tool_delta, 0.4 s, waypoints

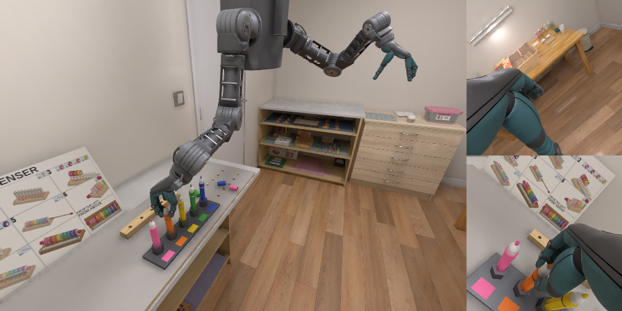R -213 442 515, 1 100 -2, -95 2 31, 13, tips 15 32 124, 24 61 125, 6 59 125, -10 43 56. L 655 93 919, 0 100 0, -81 0 58, 96, tips 15 12 123, 21 -106 124, 4 -106 125, -13 -107 122. Base. Camera 570, -1 43 90, 100 1 0

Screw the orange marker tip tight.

R499500500498500603487t503514496i499492498m500495498r500500500 L500500500500500500500 B500500500
